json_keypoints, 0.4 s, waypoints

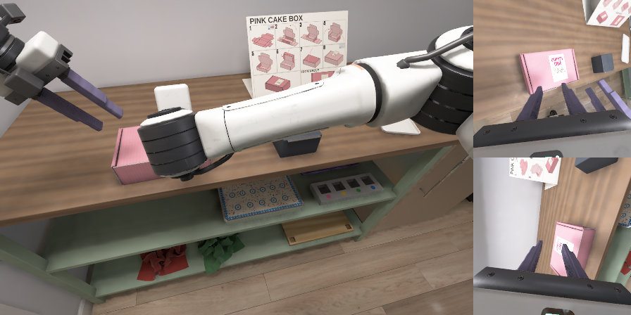R 542 118 1054, 84 20 -50, -49 -12 -86, 50. L 545 285 1059, 26 -42 -87, 13 -88 46, 50. Base. Head 0 46. Camera 151 0 1342, 70 0 -72, 0 -100 0
{"right": {"points": [441.4, 94.1, 1114.7, 559.3, 122.6, 1084.6, 525.0, 114.4, 1024.0]}, "left": {"points": [514.3, 335.7, 1163.4, 549.9, 254.5, 1075.3, 540.7, 315.9, 1042.9]}, "base": [0.0, 0.0, 0.000], "head": [0.000, 0.801]}

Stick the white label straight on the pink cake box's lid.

{"done": true}
